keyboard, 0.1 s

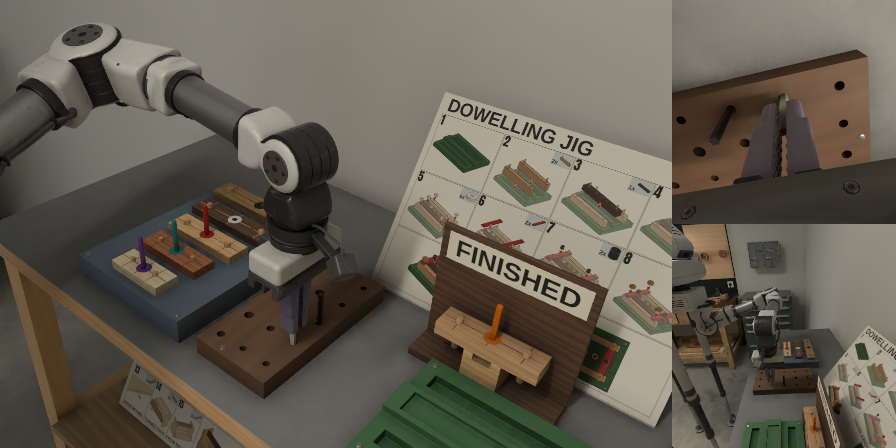R -25 532 608, -1 100 0, -63 0 -78, 6. Base. Camera 571, 3 54 84, 100 -5 0

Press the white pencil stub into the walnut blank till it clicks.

> r5 x6
